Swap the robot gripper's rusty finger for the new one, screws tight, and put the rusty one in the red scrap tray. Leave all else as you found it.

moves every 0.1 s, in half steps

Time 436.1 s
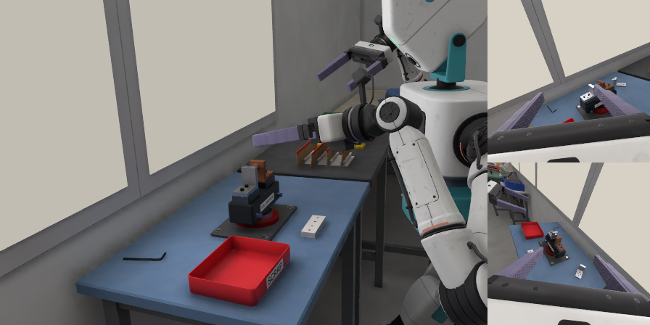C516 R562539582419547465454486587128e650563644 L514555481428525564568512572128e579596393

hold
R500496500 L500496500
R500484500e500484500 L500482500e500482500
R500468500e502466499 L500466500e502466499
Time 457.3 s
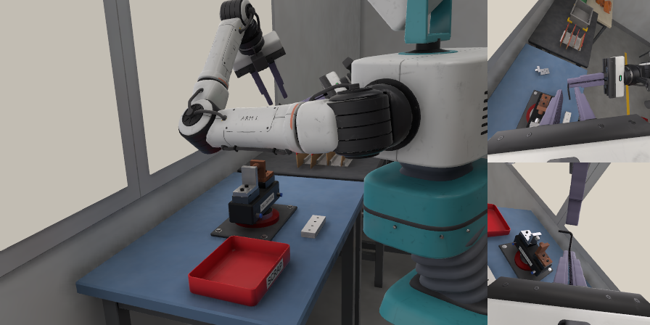C516 R525558558408539501482454587005e660548569 L519544548534580550592461499030e479543464

L511530520499502498500
L511532522
L513530521
L511524515
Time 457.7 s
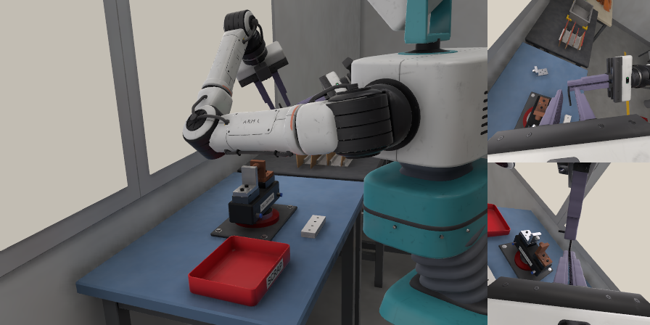C516 R525558558408539501482454587005e660548569 L522551553535579549592460499030e481547466

L507516510
hold
hold
L500500500
hold
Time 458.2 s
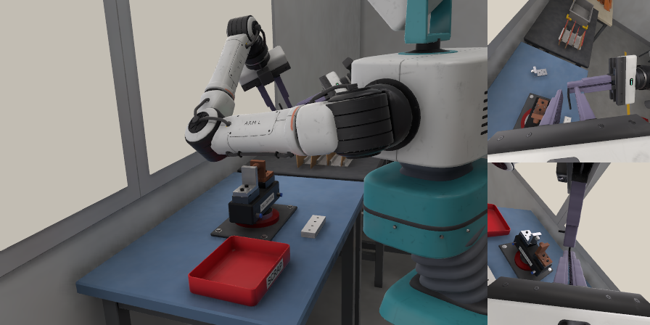C516 R525558558408539501482454587005e660548569 L523553554535579549592460499030e481548466

L500500500500500500470
hold
hold
hold
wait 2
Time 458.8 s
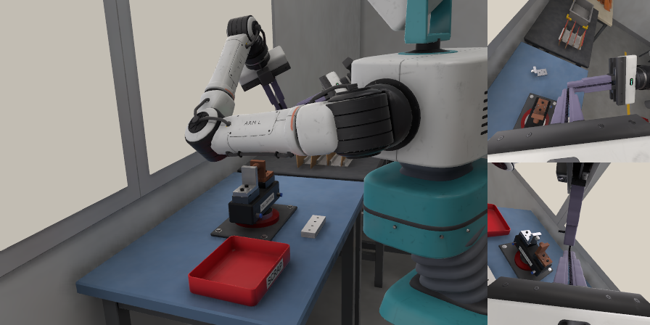C516 R525558558408539501482454587005e660548569 L523553554535579549592460499004e481548466

hold
hold
hold
hold
R500500500500500500520
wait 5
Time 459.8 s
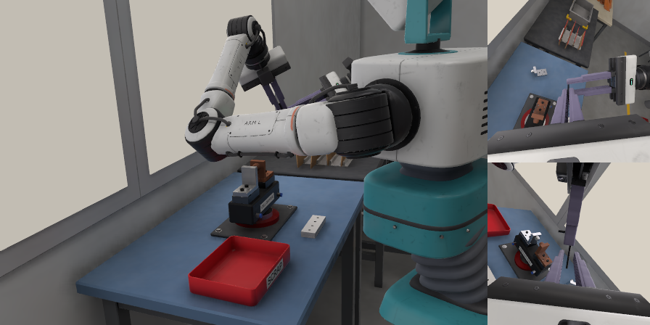C516 R525558559408539501482454587025e660548569 L523553554535579549592460499004e481548466

R504498501 L497496497
R513494500 L496490493
R523492501 L493480490501502504500
R532492502495500497500 L487472487504508511500
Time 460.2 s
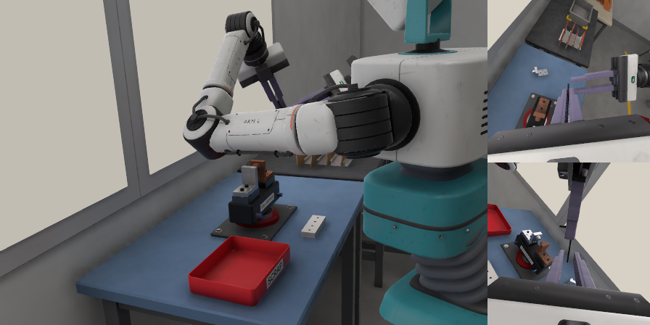C516 R528557559408539501482454587025e663546568 L522551553535580549592461498004e481546466

R525510505485500492500 L487468492510518526500
R504538507472502486500 L489472504518532543500
R487568500462504479500 L490476514523542558500
R477590482453506473500 L492480520523550566500
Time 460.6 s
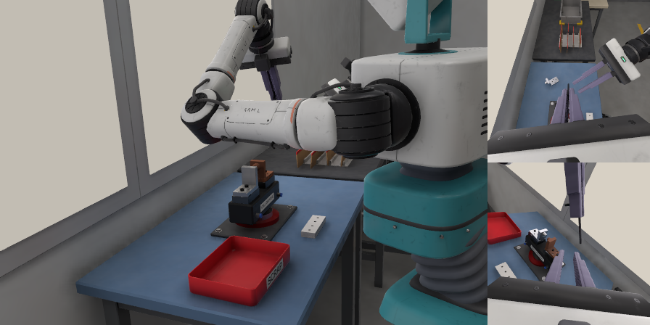C516 R529564559412548494479473594025e662547568 L519545553522582553596491474004e480539466

R482586470458506474500 L493484519521554571500
R493562471471504482500 L493488519518556574500
R500534479484504490500 L495494518511556574500
R501514491492502496500 L497498518506556576500
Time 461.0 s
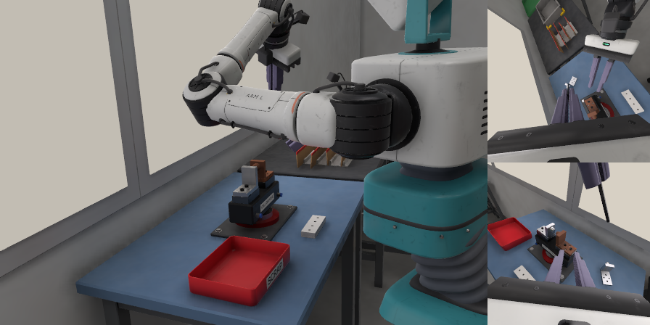C516 R527579553419557485481500598025e656551570 L518542558497580560560549437004e481530468

L497504516499558576500
L497512516493558576500
L498520513486560574500e518478515
L499526509479560572500
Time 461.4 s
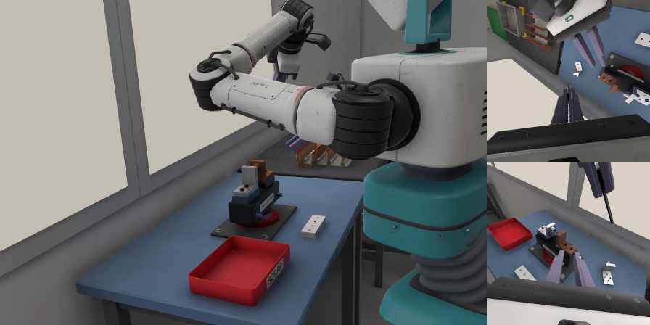C516 R527579554419557484481500598025e656552570 L517545561479578560494560420004e484524470

L498534507473562567500
L497542505466564564500
L496548501458566553500
L496552495453566543500
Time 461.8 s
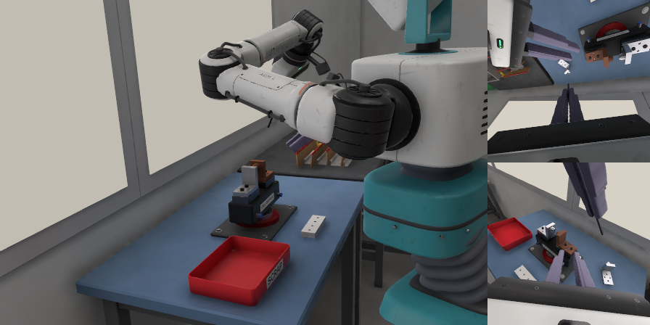C516 R527579554419557484481500598025e656552570 L517555562471581550436522427004e488519473

L491550490448566529500
L487546485446564515500
L481534481445560499500
L478524478446556488500
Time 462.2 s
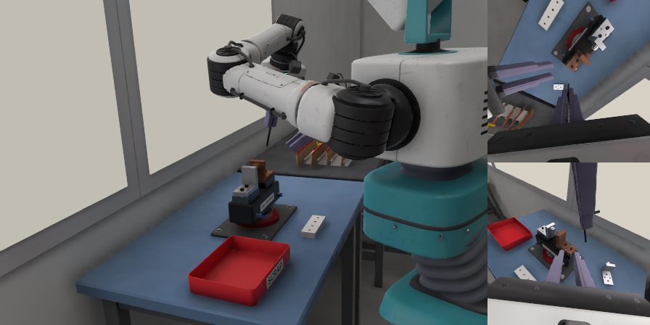C516 R527579554419557484481500598025e656552570 L513564558483595525408494462004e492519476

L478514478452548482500
L479512480462536481500
L482518485474524485500
L489528491486514494500
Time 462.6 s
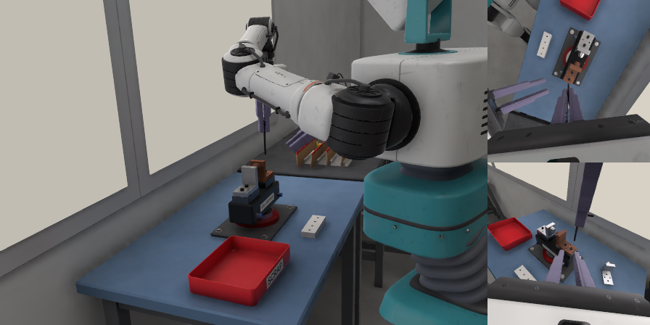C516 R527579554419557484481500598025e656552570 L509567554500600502401500487004e499520481

L495530497493506498500
L497524499
L500514500
L500506500
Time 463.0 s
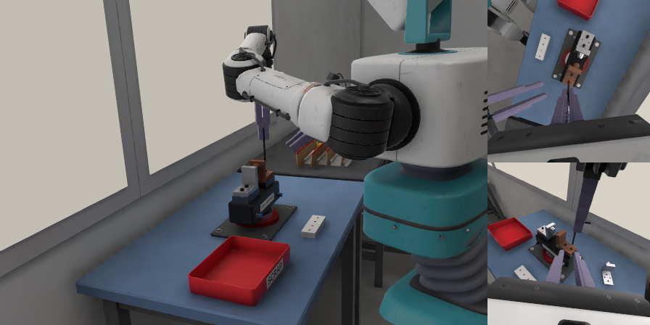C516 R527579554419557484481500598025e656552570 L509572554500600500401500488004e499522482

hold
hold
L500504500
L498510501
L497516499500502500500
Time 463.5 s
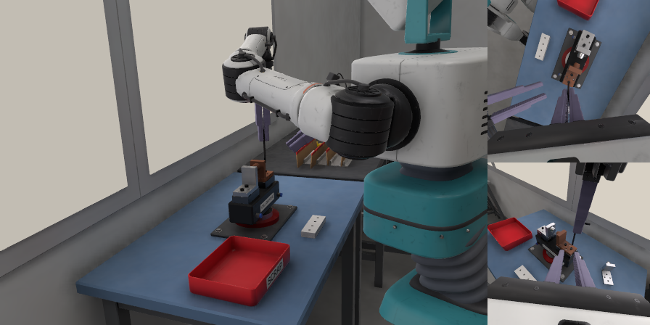C516 R527579554419557484481500598025e656552570 L509573554500600500401500488004e499523482

L499518498
L500516500
L500512500
L500512500
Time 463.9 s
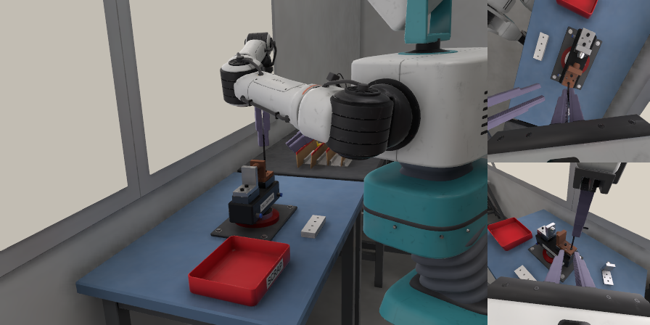C516 R527579554419557484481500598025e656552570 L509576554500600500401500489004e498525482

L500510500
L500510500
L500508500
hold
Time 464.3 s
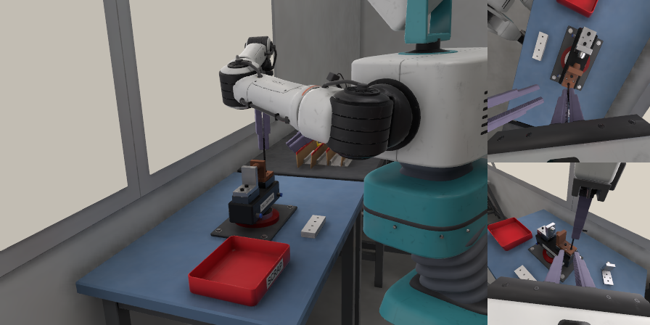C516 R527579554419557484481500598025e656552570 L509578554500600500401500489004e497526481

L500502500
hold
hold
L498502501500452500500
L496502499500402500500
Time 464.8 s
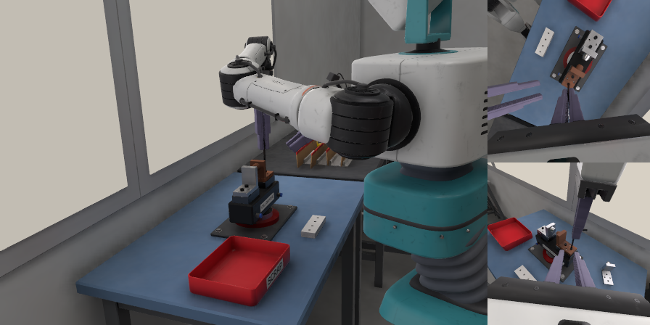C516 R527579554419557484481500598025e656552570 L509578554500600500403500475004e497526481

R500500500 L495502497500382500500
L495502497500382500500
L497502497500382500500e495508497
L497502497500382500500
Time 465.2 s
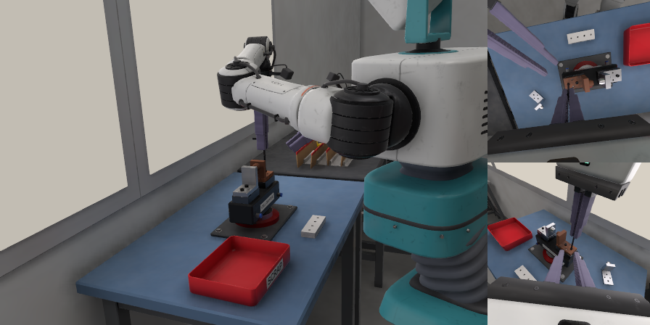C516 R527579553419557484481500598025e656551570 L508578553500600500457500410004e496526481

L498502494500382500500
L498502494500382500500
L501502496500382500500
R500500500 L501502496500382500500
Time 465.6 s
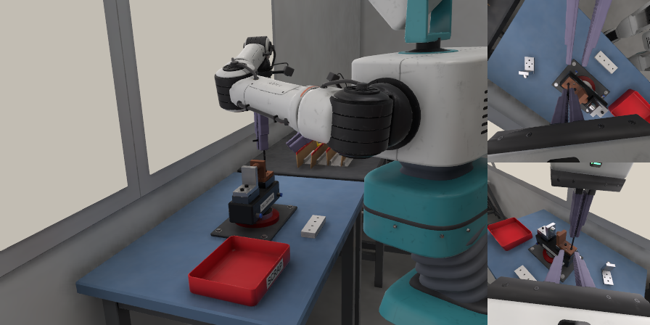C516 R527579553419557484481500598025e656551570 L508578552500600500553500415004e495527480

L501502497500382500500
L503502497500382500500
L504502499500382500500
L504502499500382500500
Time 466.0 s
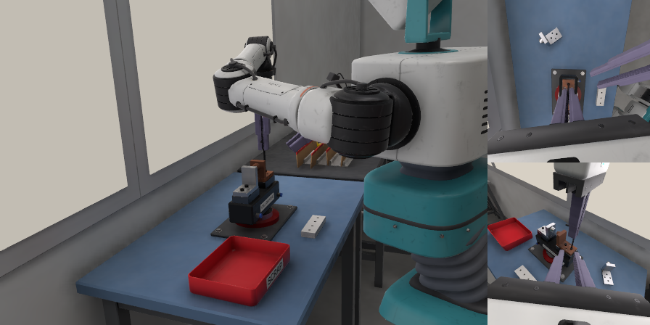C516 R527579553419557484481500598025e656551570 L509578552500600500599500488004e494527480

L504502501500382500500
L504502501500382500500
L503502503500382500500e506508506
L503502503500382500500
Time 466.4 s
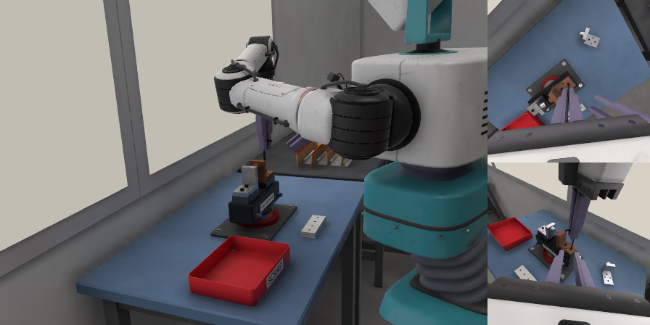C516 R527579553419557484481500598025e656552570 L510578552500600500572500569004e495528480

L501502504500382500500
L501502504500382500500
L499502504500382500500
L499502504500382500500
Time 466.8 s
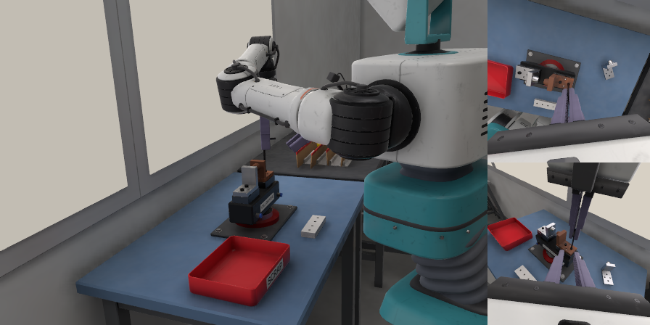C516 R527579553419557484481500598025e656552570 L510578553500600501491499600004e496528481

L497502505500382500500
L497502505498382501500
L497502505498382501500
L497500503500392500500
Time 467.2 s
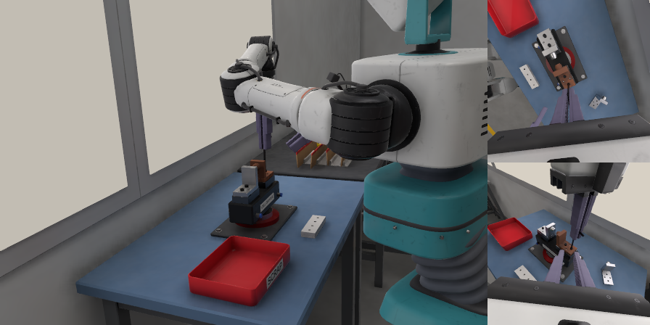C516 R527579553419557484481500598025e656552570 L510578554499600500418500557004e498528482

L496494501500432500500
L498488501500484500500
L502486499501546502500
L503494497501592502500
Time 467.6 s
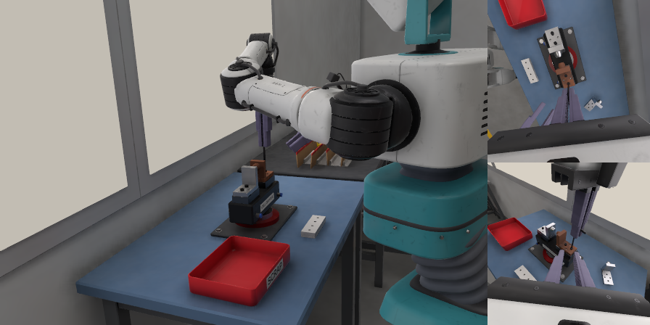C516 R527579553419557484481500598025e656552570 L510576554499600500421499561004e498527482

L503500497500612500500
L503500497500616500500
L503500495500618500500
L501500496500618500500
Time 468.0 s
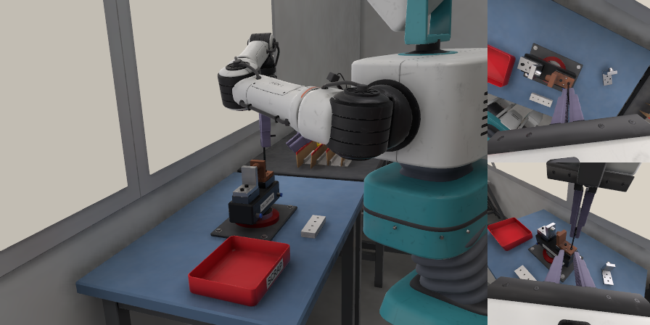C516 R527579553419557484481500598025e656552570 L510576553500600500497500600004e497526481

L499500496500616500500
L496500495500616500500
L496500495500618500500
L497500497500618500500
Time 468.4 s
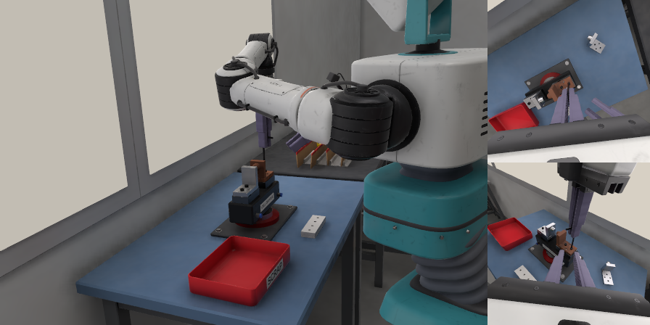C516 R527579553419557484481500598025e656552570 L510576552500600500575500566004e495526480

L496500501500618500500
L495498504500616500500
L496498506500616500500
L496500508501618502500
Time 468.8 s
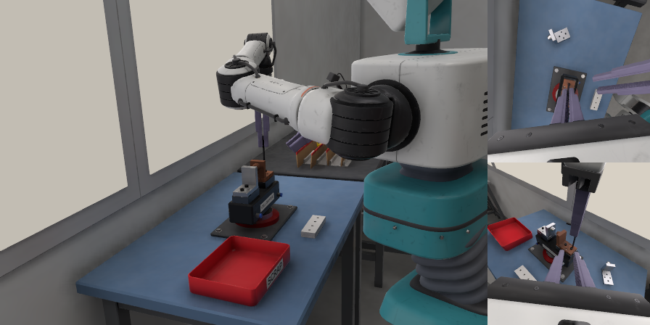C516 R527579553419557484481500598025e656552570 L509576553500600500599500484004e496526480

L496500508501618502500
L498500507500618500500
L499500504500618500500
L501500502500616500500
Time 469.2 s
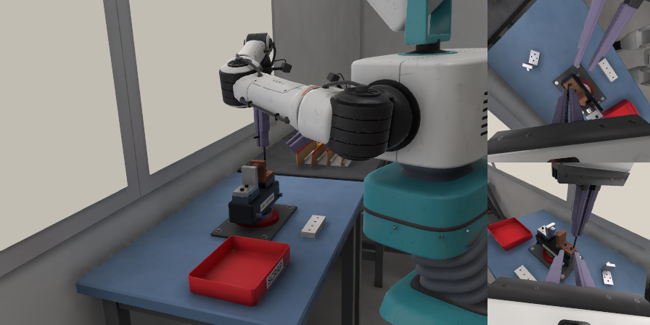C516 R527579554419557484481500598025e656552570 L508576554500600500559500419004e497525481

L500500500500616500500
L500500500498618501500
L500500500498618501500
L500500500500618500500
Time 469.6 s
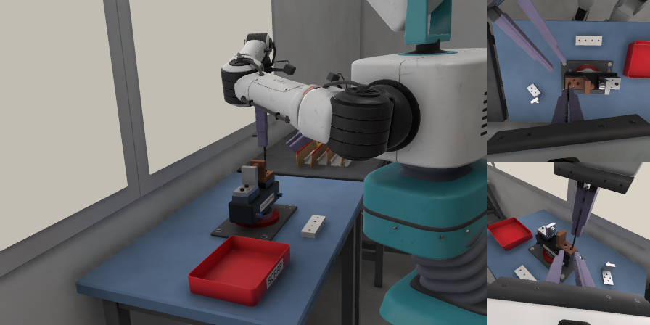C516 R527579554419557484481500598025e656552570 L508576554500600499465499406004e498525482

L499500498500618500500
L499502498500608500500
L500504500500568500500
L500508500
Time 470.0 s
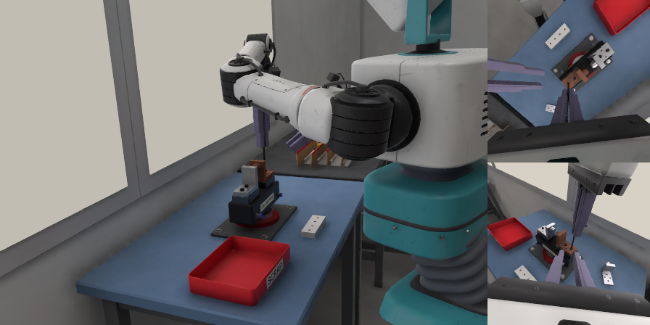C516 R527579553419557484481500598025e656552570 L508577554500600500416500446004e498525481

L500510500500504500500
L500508500
L500506500
hold
hold
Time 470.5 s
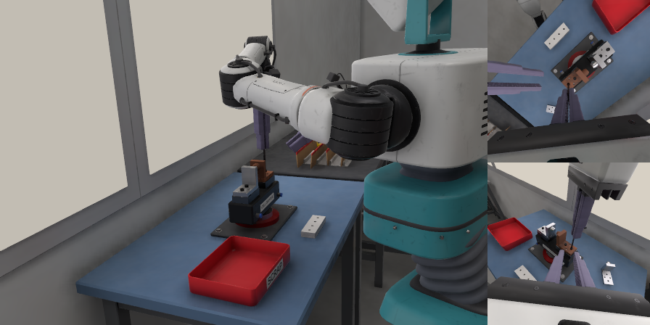C516 R527579553419557484481500598025e656552570 L508578554500600500416500446004e497526481

L497502499500450500500
L497502497500402500500e496508499
L497502497500384500500
L497502497500382500500
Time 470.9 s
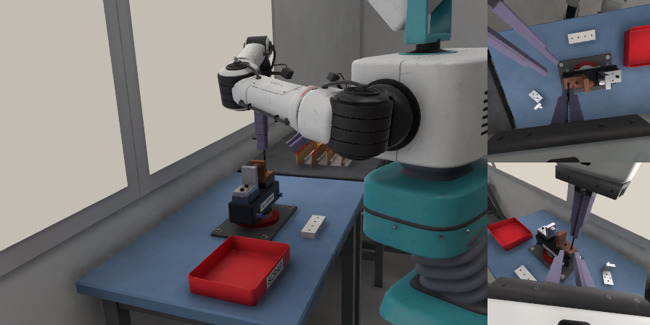C516 R527579553419557484481500598025e656552570 L508578553500600500470500405004e497527481

L498502494500382500500
L498502494500382500500
L501502496500382500500
L501502496500382500500
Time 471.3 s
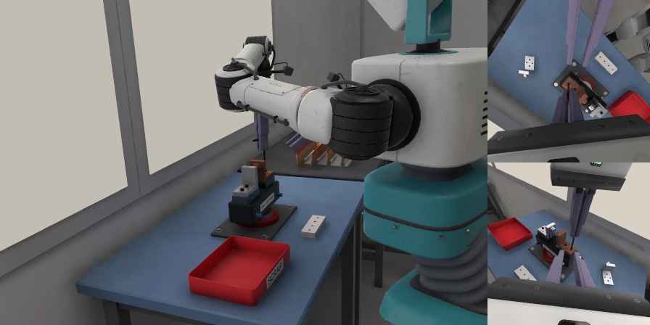C516 R527579553419557484481500598025e656552570 L508578552500600500555500416004e495527480

L503502497500384500500
L503502497500384500500
L504502499498382501500
L504502499500382500500e501508504
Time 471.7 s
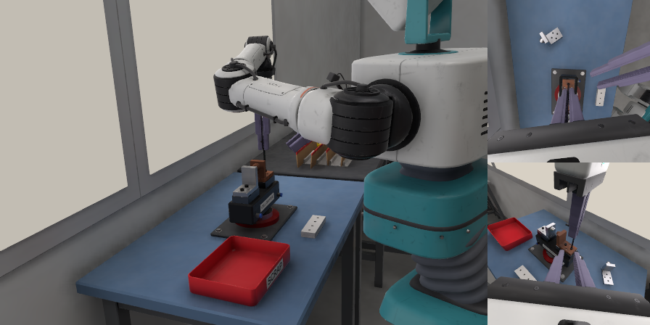C516 R527579553419557484481500598025e656552570 L509578552500600500598500478004e495527480

L504502499500382500500
L504502501500382500500
L503502503500382500500
L503502503498382501500
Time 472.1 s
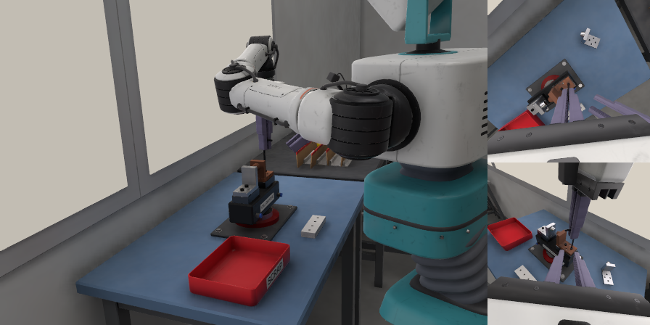C516 R527579553419557484481500598025e656552570 L510578552500600501578500562004e495528480

L501502504500382500500
L501502504500382500500
L499502504500382500500
L499502504500384500500
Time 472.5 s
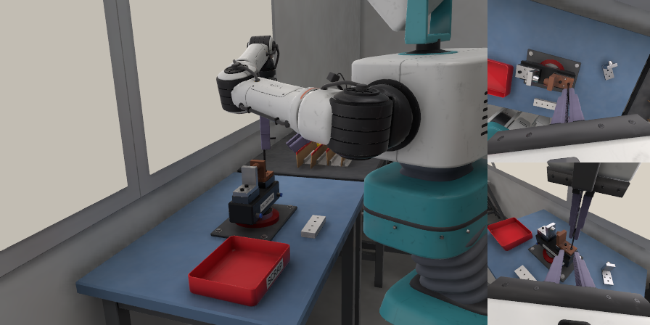C516 R527579553419557484481500598025e656552570 L510578553500600500501500600004e496528481

L497502505500384500500
L497502505500382500500
L496502506498382501500
L495500504498390501500e508504504
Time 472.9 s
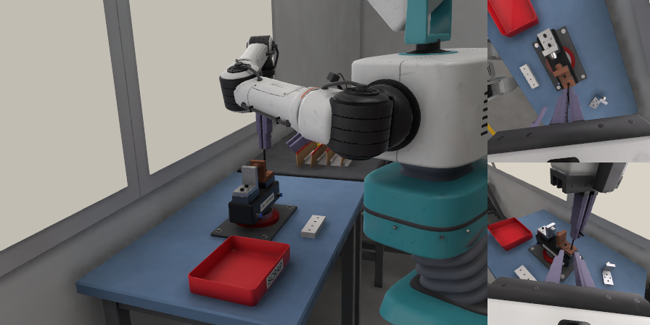C516 R527579553419557484481500598025e656552570 L510578554500600499417500556004e498528482

L496494501500432500500
L498488501501484502500
L502486499501544502500
L504494499500592500500
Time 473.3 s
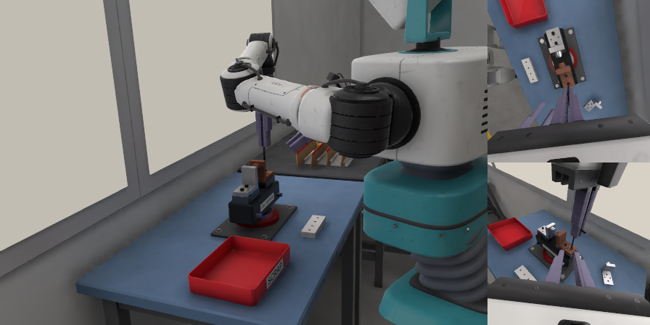C516 R527579553419557484481500598025e656551570 L510576554499600500420499560004e498527482

L503498497500614500500
L503500495500618500500
L503500495500618500500
L501500496500616500500
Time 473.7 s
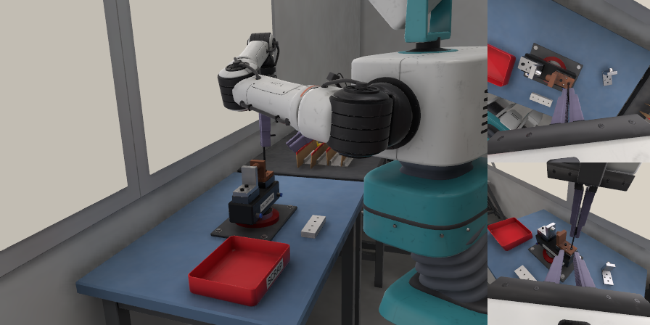C516 R527579553419557484481500598025e656551570 L510576553499600500496500600004e497527481

L499500496500616500500
L498500494500616500500
L499500496500618500500
L497500497500618500500
